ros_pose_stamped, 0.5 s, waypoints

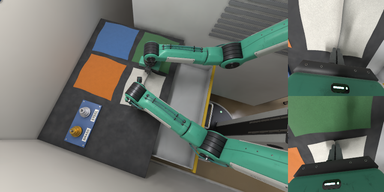R 641 -74 848, 2 0 -100, -100 -5 -2, 3. L 631 136 847, 0 -1 -100, -100 -5 0, 2. Base. Camera 533 299 1606, 10 -28 -96, -93 -36 0
right_pose: {position: {x: 0.6415, y: -0.0737, z: 0.8483}, orientation: {x: -0.725, y: 0.689, z: -0.006, w: 0.006}}
right_gripper: {position: 0.0026}
left_pose: {position: {x: 0.6312, y: 0.1363, z: 0.8470}, orientation: {x: 0.723, y: -0.690, z: 0.004, w: 0.000}}
left_gripper: {position: 0.0024}
base: {forward: 0.0000, left: 0.0000, turn_left: 0.000}

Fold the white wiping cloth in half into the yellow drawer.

right_pose: {position: {x: 0.6374, y: -0.0727, z: 0.9101}, orientation: {x: -0.724, y: 0.688, z: -0.035, w: 0.035}}
right_gripper: {position: 0.0035}
left_pose: {position: {x: 0.6274, y: 0.1367, z: 0.9084}, orientation: {x: 0.722, y: -0.690, z: 0.034, w: -0.031}}
left_gripper: {position: 0.0032}
